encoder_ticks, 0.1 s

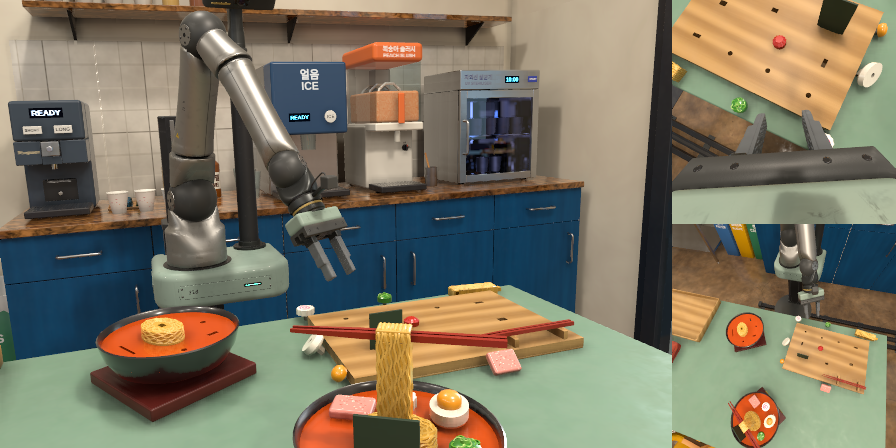R joints -16 13 13 134 61 -3 117, 463 224 947, 50 27 -82, 49 -87 1, 45. Torso joints 499. Base. Camera 1393 -101 1224, -93 32 -19, 33 94 -3
1871,2200,2196,3568,2742,2019,3374,45,499,0,0,2048

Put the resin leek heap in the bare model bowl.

1797,2228,2211,3553,2883,1962,3299,45,500,0,0,2048
